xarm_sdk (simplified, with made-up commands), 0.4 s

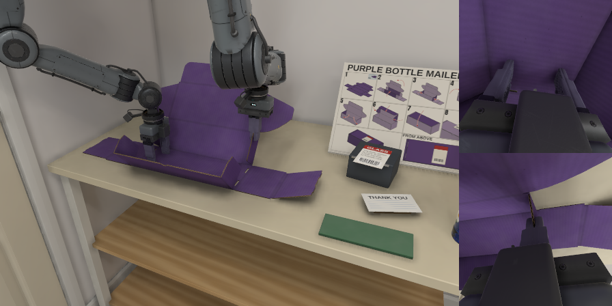R 389 -176 100, -2 2 -100, 7 -100 -2, 2. L 288 124 15, 0 0 -100, -100 -3 0, 68. Base. Camera -510 -564 567, 78 41 -47, 45 -89 -3
right.set_servo_cartesian([389.2, -176.2, 99.8, -178.6, 1.3, 3.8])
right.set_gripper_position(19)
left.set_servo_cartesian([287.8, 124.1, 14.9, -180.0, 0.0, -88.1])
left.set_gripper_position(616)
base.move(0.0, 0.0, 0.0)

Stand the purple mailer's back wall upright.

right.set_servo_cartesian([355.8, -178.2, 96.3, -179.7, -14.8, 4.0])
right.set_gripper_position(0)
left.set_servo_cartesian([283.9, 123.1, 8.9, -180.2, 0.0, -88.1])
base.move(0.1, -0.1, 0.0)
